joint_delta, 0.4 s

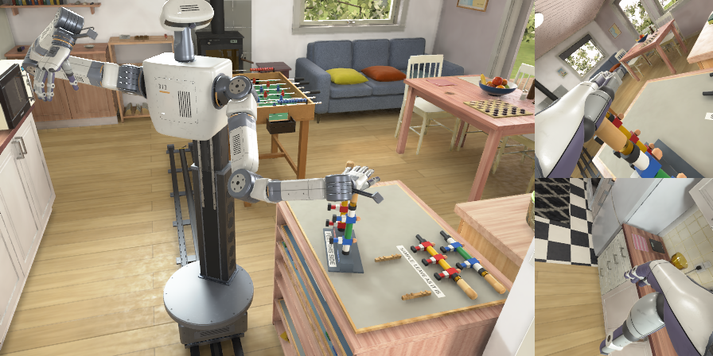R joints 116 73 -63 133 -81 104 -119, 359 -272 534, 0 0 -100, 100 0 0, 96, tips 15 -12 123, 21 106 124, 4 106 125, -13 107 122, -28 104 102. L joints 46 16 67 81 -104 -101 72, 204 678 260, -45 8 -89, 88 -15 -45, 29, tips 56 -104 74, 27 -143 97, 4 -153 102, -17 -145 97, -40 -123 85. Torso joints 823. Base. Camera 1312 746 932, -82 -28 -49, -33 94 2

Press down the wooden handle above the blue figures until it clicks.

R501501501500501500500500 L498499487552485503446501t500500500i500500501m500500500r500500500l500500500 B500500500
